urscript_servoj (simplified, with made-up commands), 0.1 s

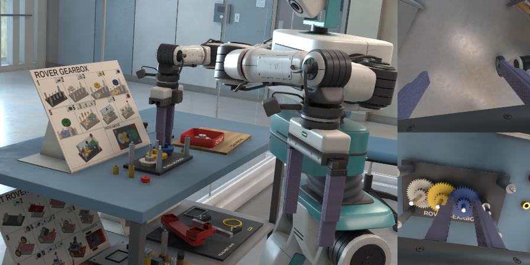R joints 73 67 -73 120 -95 94 -88, 384 -296 916, 0 0 -100, -64 -77 0, 34. L joints 94 -7 82 109 83 96 77, 314 516 994, 0 0 -100, 0 -100 0, 128. Torso joints 366. Base. Camera 756 1340 1351, -27 -93 -23, -96 26 8
right: servoj([1.2739, 1.1687, -1.2801, 2.0939, -1.6604, 1.6440, -1.5396])
right: rq_move(187)
left: servoj([1.6475, -0.1273, 1.4358, 1.9048, 1.4507, 1.6820, 1.3520])
left: rq_move(0)
set_torso([0.366])
set_base([0.000, 0.000, 0.0000])

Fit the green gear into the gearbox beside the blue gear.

right: servoj([1.3357, 1.1703, -1.2546, 2.0954, -1.5984, 1.7031, -1.5361])
